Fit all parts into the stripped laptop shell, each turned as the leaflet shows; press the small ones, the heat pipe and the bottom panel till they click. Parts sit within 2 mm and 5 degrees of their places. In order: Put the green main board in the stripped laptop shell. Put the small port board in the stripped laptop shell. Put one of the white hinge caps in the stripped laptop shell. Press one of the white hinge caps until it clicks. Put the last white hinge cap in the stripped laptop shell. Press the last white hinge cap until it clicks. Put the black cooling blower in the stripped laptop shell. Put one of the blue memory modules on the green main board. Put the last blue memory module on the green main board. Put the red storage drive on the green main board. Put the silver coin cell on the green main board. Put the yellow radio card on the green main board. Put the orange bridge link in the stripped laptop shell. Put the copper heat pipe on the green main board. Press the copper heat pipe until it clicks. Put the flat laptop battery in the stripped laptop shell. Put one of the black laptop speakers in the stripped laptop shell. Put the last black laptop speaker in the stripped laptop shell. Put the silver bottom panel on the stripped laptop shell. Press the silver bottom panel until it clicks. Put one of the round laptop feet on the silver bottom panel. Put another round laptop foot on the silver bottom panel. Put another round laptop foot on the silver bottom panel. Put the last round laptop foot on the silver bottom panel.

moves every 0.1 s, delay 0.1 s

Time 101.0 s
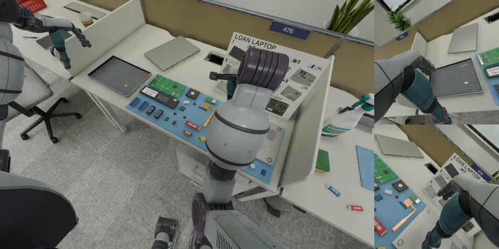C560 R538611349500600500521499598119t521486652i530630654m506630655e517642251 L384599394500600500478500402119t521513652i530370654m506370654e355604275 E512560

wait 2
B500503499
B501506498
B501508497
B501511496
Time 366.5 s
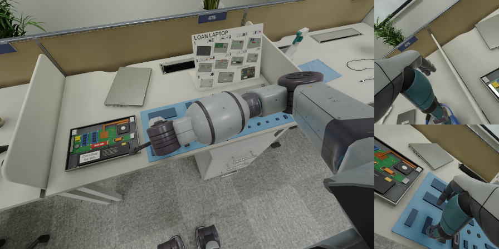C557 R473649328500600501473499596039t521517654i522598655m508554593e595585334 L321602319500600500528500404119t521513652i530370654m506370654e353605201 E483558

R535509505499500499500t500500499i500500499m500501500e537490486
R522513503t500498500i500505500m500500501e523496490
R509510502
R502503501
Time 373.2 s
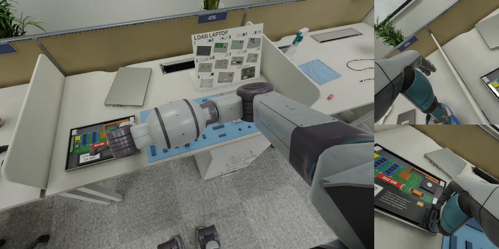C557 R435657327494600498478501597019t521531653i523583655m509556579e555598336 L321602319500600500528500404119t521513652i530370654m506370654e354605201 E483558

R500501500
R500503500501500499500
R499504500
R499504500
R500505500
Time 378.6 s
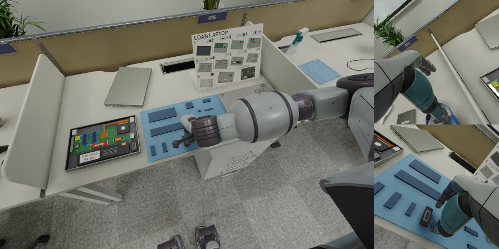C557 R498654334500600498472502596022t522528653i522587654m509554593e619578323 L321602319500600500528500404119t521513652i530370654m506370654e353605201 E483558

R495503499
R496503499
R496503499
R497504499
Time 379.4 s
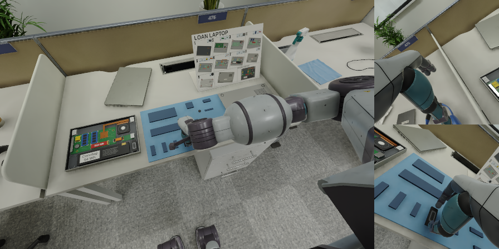C557 R496657333500600498472502596022t522528653i522587654m509554593e617581324 L321602319500600500528500404119t521513652i530370654m506370654e353605201 E483558

R500506500
R500505500
hold
R500502500
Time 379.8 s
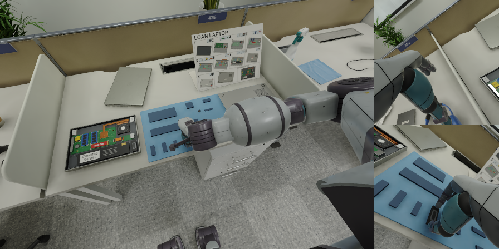C557 R495659333500600498472502596022t522528653i522587654m509554593e616582323 L321602319500600500528500404119t521513652i530370654m506370654e353605201 E483558

Rt500502500i500498500
R500500500t500507499i501494499m500500497
Rt500511498i501489498m500499496
Rt500510498i501490498m500500496
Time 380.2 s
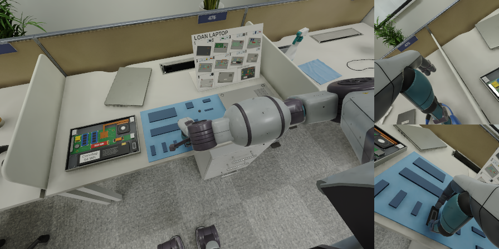C557 R495659333500600498472502596018t522531653i523585654m509554590e616582323 L321602319500600500528500404119t521513652i530370654m506370654e353605201 E483558

Rm500500496
Rt501510498m500500496
Rm500500496
Rt501509498i501492498m500500496
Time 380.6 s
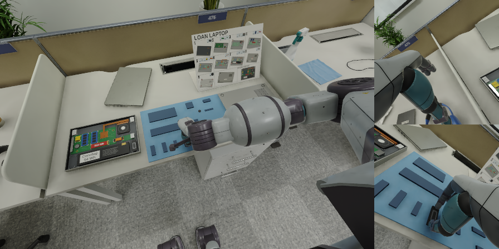C557 R495659333500600498472502596018t521531653i523584654m509554585e616582323 L321602319500600500528500404119t521513652i530370654m506370654e353605201 E483558

Ri501491498m500500496
R500501500t501510498m500500496
Rm500501497
hold
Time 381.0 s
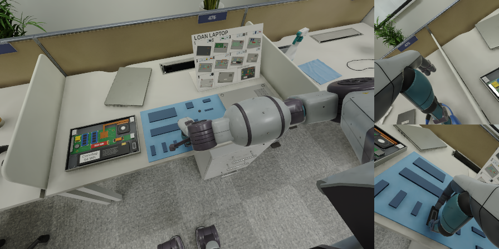C557 R495659333500600498472502596018t521531653i523584654m509555580e616582323 L321602319500600500528500404119t521513652i530370654m506370654e353605201 E483558

R500502500
hold
hold
R500501500
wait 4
R500502500
hold
hold
R499493500
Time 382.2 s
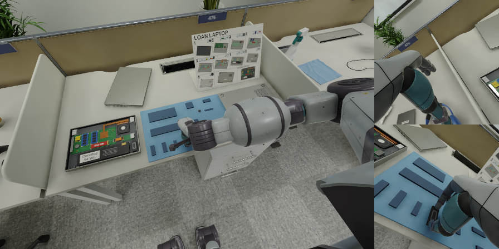C557 R495659333500600499472501596018t521531653i523584654m509555579e616582323 L321602319500600500528500404119t521513652i530370654m506370654e353605201 E483558

R495486499
R481483496
R466486493500501501500e466510517
R453491491e451515521
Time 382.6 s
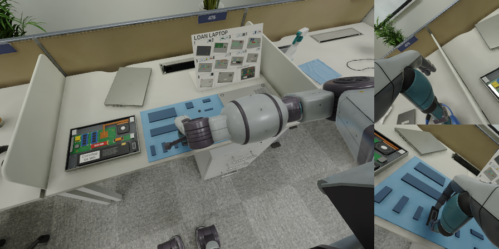C557 R488653331499600498473501596018t521531653i523584654m509555579e609584327 L321602319500600500528500404119t521513652i530370654m506370654e353605201 E483558

R447494490e443519520
R444496489500501500500e439521517
R444498489e439519513
R444499489500501501500e439517509
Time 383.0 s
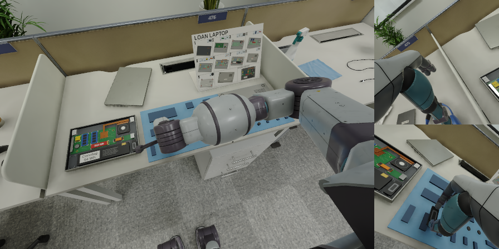C557 R465652327499600498474502597018t521531653i523584654m509555579e585592334 L321602319500600500528500404119t521513652i530370654m506370654e353605201 E483558

R445499489e441515506
R445500488500500501500e441514503
R444499489e442512501
R444500489500501501500e442510498
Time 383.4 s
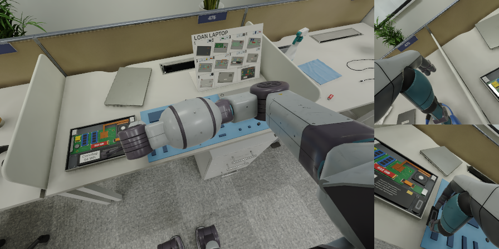C557 R442652322498600498474502597018t521531653i523584654m509555579e559598336 L321602319500600500528500404119t521513652i530370654m506370654e353605201 E483558

R444499489e443508495
R445499489e445506492
R445500488500500502500e447505490
R444499488e447503489
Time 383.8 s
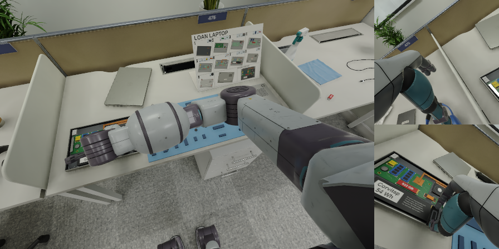C557 R418652318497600497475502597018t521531653i523584654m509555579e535601333 L321602319500600500528500404119t521513652i530370654m506370654e353605201 E483558

R444499489501501502500e447502487
R445499490e448500484
R445500489e450499482
R445501489500500502500e451497480
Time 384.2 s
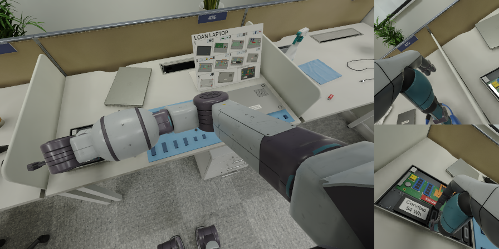C557 R394651313496600497476502597018t521531653i523584654m509555579e512600327 L321602319500600500528500404119t521513652i530370654m506370654e353605201 E483558

R446503489e453497479
R450505490e457496478
R457508491501500502500e464498479
R470511495501501502500e476500483
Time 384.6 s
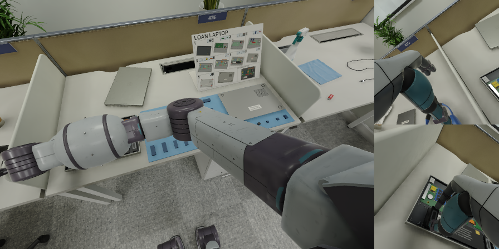C557 R373653309495600497477502597018t521531653i523584654m509555579e493599317 L321602319500600500528500404119t521513652i530370654m506370654e354605201 E483558

R483513497
R494509499
hold
R501501501
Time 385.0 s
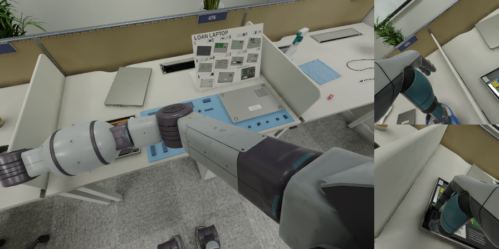C557 R368657308494600498477501597018t521531653i523584654m509555579e490599314 L321602319500600500528500404119t521513652i530370654m506370654e353605201 E483558

hold
R500501501
R500502502
R499503502
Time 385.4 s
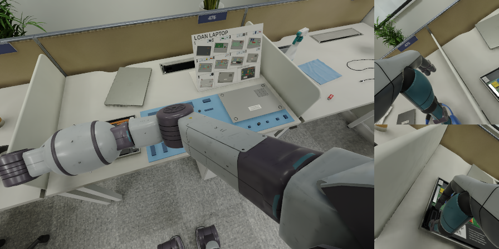C557 R368657308494600498477501597018t521531653i523584654m509555579e490600314 L321602319500600500528500404119t521513652i530370654m506370654e354605201 E483558

R499504502
R500505501
R500505500
R500505500
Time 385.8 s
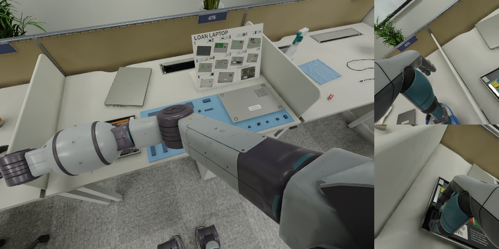C557 R368659309494600498477501597018t521531653i523584654m509555579e490600313 L321602319500600500528500404119t521513652i530370654m506370654e354605201 E483558

R500503500
R500503500
hold
R500502500
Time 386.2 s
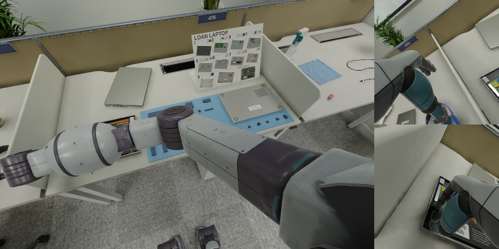C557 R368660309494600498477501597018t521531653i523584654m509555579e490601313 L321602319500600500528500404119t521513652i530370654m506370654e353605201 E483558

R500502500
R500503500
hold
R500500500
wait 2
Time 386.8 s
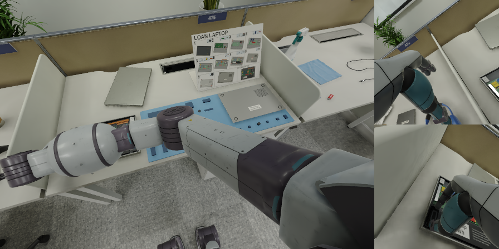C557 R368660308494600498477501597018t521531653i523584654m509555579e490601313 L321602319500600500528500404119t521513652i530370654m506370654e354605201 E483558

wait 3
Rm500501499
Rt501507499i501494499m500500502
Rt500501500i500499500m500500507
Rt500497500i499504500m500497510
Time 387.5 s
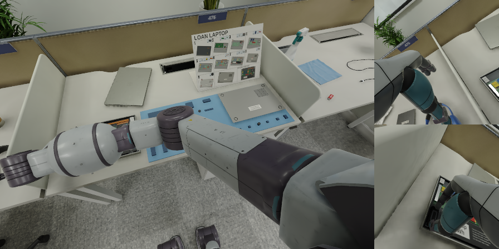C557 R368660308494600498477501597018t521531653i523584654m509555580e490601313 L321602319500600500528500404119t521513652i530370654m506370654e353605201 E483558

Rt500496500m500499510
Ri499505500m500498505
Ri500502500m500500503
Rm500501502
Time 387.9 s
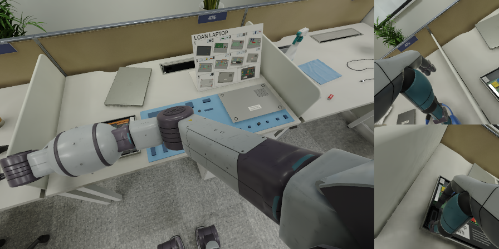C557 R368660309494600498477501597022t521528653i522589654m509553591e490601313 L321602319500600500528500404119t521513652i530370654m506370654e354605201 E483558

R500499500
R500498500
R500497500
R500494500
